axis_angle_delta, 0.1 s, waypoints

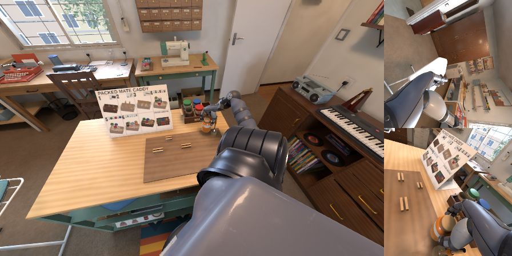R 329 -593 113, 1 21 -98, 100 -5 0, 49, tips 15 15 124, 24 79 125, 6 78 125, -10 40 59, -21 40 53. L 556 336 573, 96 -23 17, -28 -86 42, 96, tips 15 12 123, 21 -106 124, 4 -106 125, -13 -107 122, -28 -104 102. Base. Head -57 47. Camera 94 -67 675, 37 -56 -74, -83 -55 0

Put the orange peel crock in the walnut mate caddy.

right position: 0.7 -1.4 3.7; rotation: 0.00 0.00 -1.00 7.1; gripper: 3.4; thumb: 0.0 1.3 -0.2; index: 0.0 -0.7 -0.1; middle: 0.1 -0.8 -0.1; ring: 0.0 0.1 -0.1; little: 0.0 0.1 -0.2
left position: -0.1 0.1 0.0; rotation: -0.88 -0.45 -0.14 0.1
base: 0.0 0.0 0.0
head: 0.6 0.0
